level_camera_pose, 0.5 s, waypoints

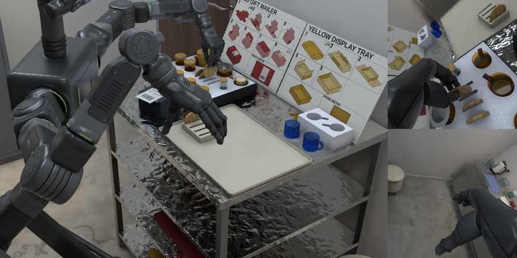R 0 621 978, 0 100 -1, 99 0 -13, 96, tips 15 -12 123, 21 106 124, 4 106 125, -13 107 122, -28 104 102. L 65 922 1946, 0 100 -1, -58 1 82, 3, tips 14 -38 125, 24 -55 126, 6 -56 125, -10 -42 58, -22 -41 52. Base. Camera 1036, 0 53 85, 100 0 0
R500655494500600499599500487096t500500500i500500500m500500500r500500500l500500500 L516730737500600499442501582003t500500500i500500500m500500500r500500500l500500500 B500500500

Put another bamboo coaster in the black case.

L516733737499600500442499581000t502491497i499505498m501503499r500501501
